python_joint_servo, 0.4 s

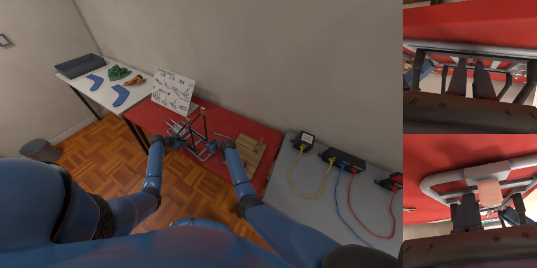R joints -18 19 71 32 -57 -49, 615 59 24, 38 59 -71, -84 55 0, 0. L joints 15 12 81 44 -72 -68, 611 209 38, 51 -55 -67, 73 68 0, 16. Torso joints 645. Base. Camera 102 13 805, 61 10 -78, 17 -99 0
right.servo_j([-0.307, 0.339, 1.233, 0.560, -1.000, -0.852])
right.gripper.move(0.000)
left.servo_j([0.268, 0.218, 1.415, 0.767, -1.263, -1.185])
left.gripper.move(0.016)
torso.move(0.645)
base.move(0.000, 0.000, 0.000)

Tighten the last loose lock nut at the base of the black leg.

right.servo_j([-0.310, 0.348, 1.201, 0.559, -0.986, -0.858])
left.servo_j([0.078, 0.047, 1.630, 0.284, -0.886, -0.376])
